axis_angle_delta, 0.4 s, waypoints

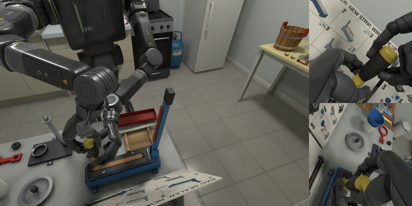R 555 -212 250, 7 15 -99, -41 -90 -17, 26, tips 15 25 125, 23 67 125, 6 64 126, -10 41 57, -21 41 52. L 557 -216 191, 39 -89 -22, -92 -40 1, 25, tips 16 -28 125, 24 -68 126, 7 -68 125, -10 -43 56, -22 -42 51. Base. Camera 877 -176 659, -63 38 -68, 52 85 -1

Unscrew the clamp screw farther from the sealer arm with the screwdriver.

right position: -0.1 0.2 -0.1; rotation: -0.95 -0.30 0.03 1.2; gripper: 1.1; thumb: 0.0 1.1 -0.2; index: -0.1 -0.4 -0.1; middle: 0.0 -0.7 -0.2; ring: 0.0 0.1 -0.1; little: 0.0 0.0 0.0
left position: 0.6 -1.5 -0.2; rotation: -0.86 -0.51 -0.01 2.9; gripper: 2.5; thumb: 0.0 0.1 0.0; index: 0.0 0.0 0.0; middle: 0.0 0.1 0.0; ring: 0.0 0.1 0.6; little: 0.1 0.3 0.5
